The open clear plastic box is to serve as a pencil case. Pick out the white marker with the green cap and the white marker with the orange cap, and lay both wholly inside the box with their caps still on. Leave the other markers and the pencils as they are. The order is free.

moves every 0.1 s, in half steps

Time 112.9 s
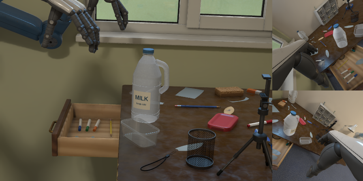C517 R445574612500600501599500486137t521485675i530648677m506649678r482650673l460647646e347565540 L464578740500600500401500514136t521515675i530352677m506351678r482350673l460353646e394602804

R498498501 L498498501
Ri499500500m500497500
Ri497500500m500473498r500485502l500497502
Ri494500500m501438479r501441491l502469509
Ri493500499m502423446r502416458l508424494
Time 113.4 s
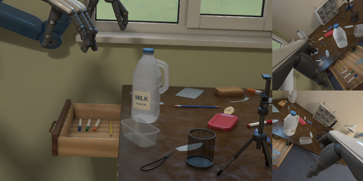C517 R445574612500600501599500486119t521485675i525648677m506601666r483608670l461627654e348565540 L464578740500600500401500514136t521515675i530352677m506351678r482350673l460353646e394602804

Rm503444439r503429424l510414454
Rm502477457r502468435l506446432
Rr501494465l502485452
Rm500499491r501500492l500501479
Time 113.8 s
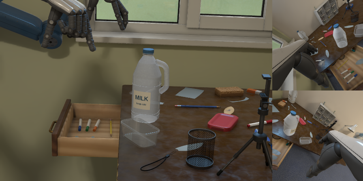C517 R445574612500600501599500486097t521484675i522643678m509562612r485557596l469555590e348565540 L464578740500600500401500514136t521515675i530352677m506351678r482350673l460353646e394602804

Ri499501500m500500493r501500497l501501494
R499502509t500503501i499498500l501501495
R498506520t500507501i500494500
R501516534t500510501i500491500
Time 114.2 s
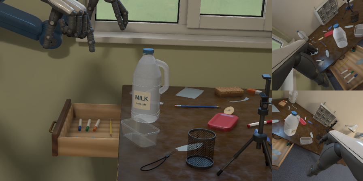C517 R445575614500600501599500486090t522490676i521638678m509562605r486557594l470556585e348565541 L464578740500600500401500514136t521515675i530352677m506351678r482350673l460353646e394602804

R502522544t500511501i500491500
R504528556t500510500i500491500
R507532563t500510500i500490500
R506534568501500502500t500511500i500489500
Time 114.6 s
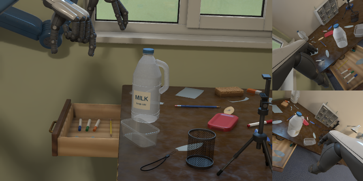C517 R446582625500600501599500486070t522503677i521626678m509562605r486557594l470556584e354568546 L464578740500600500401500514136t521515675i530352677m506351678r482350673l460353646e394602804

R506536568t500511500i500489500
R506534568499500503500t500511500i500489500
R506536568499498504500t500510500i500489494e540514541
R506534568t500509498i500489487e538514542
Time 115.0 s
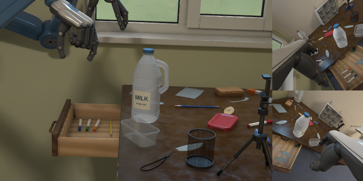C517 R448590639497600501599503487049t522516677i521610675m509562605r486557594l470556584e362571554 L464578740500600500401500514136t521515675i530352677m506351678r482350673l460353646e394602804

R506536566501500502500t500509493i501490482e536516543
R504536568501500502500t500510486i502492485
R506536568501500502500t500508485i502492491
R506534568501500502500t500503492i502491497
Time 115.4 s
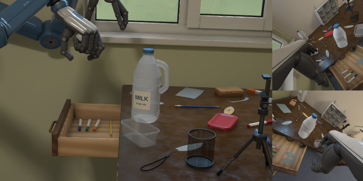C517 R449596651495600501599505487032t522528664i523600657m509562605r486557594l470556584e369575563 L464578740500600500401500514136t521515675i530352677m506351678r482350673l460353646e394602804

R506536566501500504500t501504491i501490499
R506534566t501506493i501490500
R506534566501498502500t502509495i501495500
R506536566501498502500t502510498i501495500e528514552
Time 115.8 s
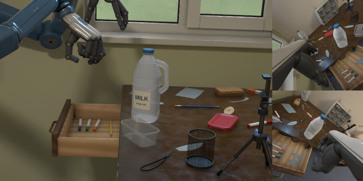C517 R451605666492600501599508488018t524536655i525589657m509562605r486557594l470556584e376579573 L464578740500600500401500514136t521515675i530352677m506351678r482350673l460353646e394602804

R506536566501500502500t501508500i500497500
R507536563501500502500t501508500
R505536564t500498500
R507536563503500501500t500499499i501497499m500500499r500501498l500500499
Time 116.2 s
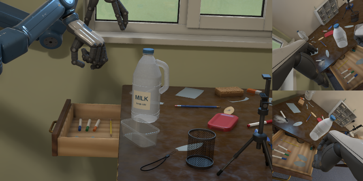C517 R453613680490599501599510488011t524542655i525587657m509562605r486557594l470556584e381582584 L464578740500600500401500514136t521515675i530352677m506351678r482350673l460353646e394602804

R505536564503500501500t500499500i500499500m500500501r499500500l501500500
R504540562501500502500t500505500m500500501l500500501
R506544559501500502500t500503500i500499500m500500501l500500501e516516552
R504548556501500502500t500504499i500497499m500500498r500501498l500500498
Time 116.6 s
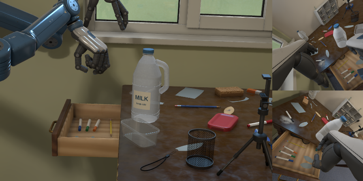C517 R454622693487599501598513488008t525544654i525585657m509562605r485557594l469556585e385585595 L464578740500600500401500514136t521515675i530352677m506351678r482350673l460353646e394602804

R505552551501500502500t500503500i500501500m500501500r500501500l501500500
R504556547t500502500i500499499m500501500r500500499l501500500
R504560543503500501500i500502500m500500501r500500501
R502562535t500501500
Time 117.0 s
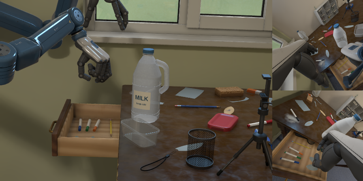C517 R456634702484599502598516488006t525547654i526586656m509562605r486557594l470556584e386590604 L464578740500600500401500514136t521515675i530352677m506351678r482350673l460353646e394602804

R502566531503500501500
R502568525e496528525
R499572522501498502500
R501570515
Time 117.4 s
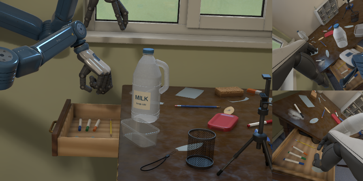C517 R456648708482598501598518489006t525547654i526586656m509562605r486557594l470556584e385596609 L464578740500600500401500514136t521515675i530352677m506351678r482350673l460353646e394602804

R499574509
R498574505
R496574501e486534507
R497568499e487528506
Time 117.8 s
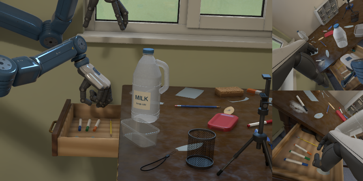C517 R456664710482598502598518489006t525547654i526586656m509562605r486557594l470556584e383603612 L464578740500600500401500514136t521515675i530352677m506351678r482350673l460353646e394602804

R499560496e489526506
R497552497e489524506
R497544499
R499534498
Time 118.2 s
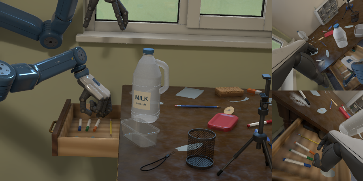C517 R457675709482598502598518489006t525547654i526586656m509562605r486557594l470556584e380608612 L464578740500600500401500514136t521515675i530352677m506351678r482350673l460353646e394602804

R497526497
R497514499
hold
hold
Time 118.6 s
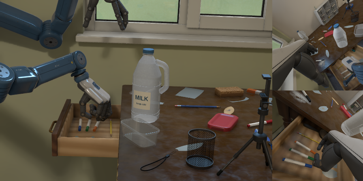C517 R456678709483599502598517489006t525547654i526586656m509562605r486557594l470556584e379610613 L464578740500600500401500514136t521515675i530352677m506351678r482350673l460353646e394602804

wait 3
R497496497
R497494497
hold
R497496499
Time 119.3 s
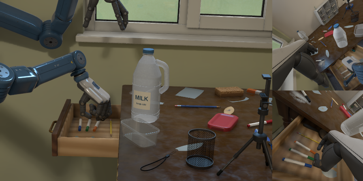C517 R456677709483599502598517488006t525547654i526586656m509562605r486557594l470556584e379610612 L464578740500600500401500514136t521515675i530352677m506351678r482350673l460353646e394602804

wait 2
R499500498
R499504498
R500508500
R500508500
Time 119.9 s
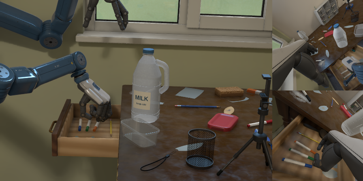C517 R457678709483599502598517489006t525547654i526586656m509562605r486557594l470556584e379610613 L464578740500600500401500514136t521515675i530352677m506351678r482350673l460353646e394602804

R500508500
R499508498
R500510500
R502508499499500498500
